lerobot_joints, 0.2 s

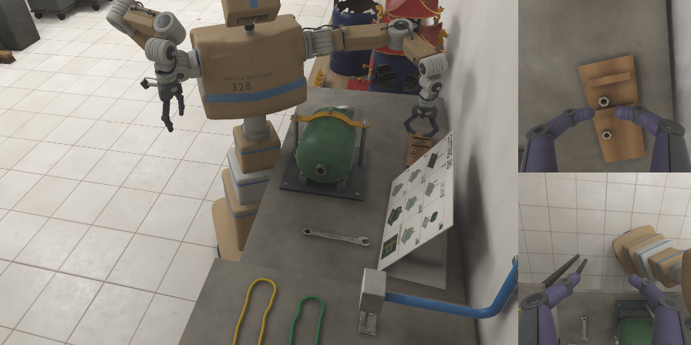R joints 163 29 -139 102 -80 56 -11, 331 -321 334, -3 0 -100, -88 48 3, 69, tips 0 -44 146, 0 43 147. L joints 119 76 -131 79 -76 9 -41, 315 600 46, 0 0 -100, 68 73 0, 25, tips 0 21 130, 0 -21 131. Torso joints 456. Base. Camera 1491 -301 1066, -74 15 -65, 25 97 -6
{"right_j1.pos": 163.0, "right_j2.pos": 29.3, "right_j3.pos": -138.9, "right_j4.pos": 102.4, "right_j5.pos": -80.3, "right_j6.pos": 56.3, "right_j7.pos": -11.3, "right_grip.pos": 55, "right_thumb_x.pos": 0.0, "right_thumb_y.pos": -43.5, "right_thumb_z.pos": 145.7, "right_index_x.pos": 0.0, "right_index_y.pos": 42.5, "right_index_z.pos": 146.6, "left_j1.pos": 118.9, "left_j2.pos": 75.8, "left_j3.pos": -131.3, "left_j4.pos": 78.7, "left_j5.pos": -76.2, "left_j6.pos": 9.1, "left_j7.pos": -41.0, "left_grip.pos": 20, "left_thumb_x.pos": 0.0, "left_thumb_y.pos": 21.2, "left_thumb_z.pos": 130.3, "left_index_x.pos": 0.0, "left_index_y.pos": -20.6, "left_index_z.pos": 130.8, "t1.pos": 456.0, "forward.pos": 0.0, "left.pos": 0.0, "turn_left.pos": 0.0}

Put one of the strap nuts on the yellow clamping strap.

{"right_j1.pos": 163.0, "right_j2.pos": 29.3, "right_j3.pos": -138.9, "right_j4.pos": 102.4, "right_j5.pos": -80.3, "right_j6.pos": 56.3, "right_j7.pos": -11.3, "right_grip.pos": 55, "right_thumb_x.pos": 0.0, "right_thumb_y.pos": -43.7, "right_thumb_z.pos": 145.7, "right_index_x.pos": 0.0, "right_index_y.pos": 42.8, "right_index_z.pos": 146.6, "left_j1.pos": 118.8, "left_j2.pos": 75.6, "left_j3.pos": -131.2, "left_j4.pos": 78.9, "left_j5.pos": -76.2, "left_j6.pos": 9.1, "left_j7.pos": -40.7, "left_grip.pos": 20, "left_thumb_x.pos": 0.0, "left_thumb_y.pos": 21.1, "left_thumb_z.pos": 130.3, "left_index_x.pos": 0.0, "left_index_y.pos": -20.3, "left_index_z.pos": 131.2, "t1.pos": 455.9, "forward.pos": 0.0, "left.pos": 0.0, "turn_left.pos": 0.0}
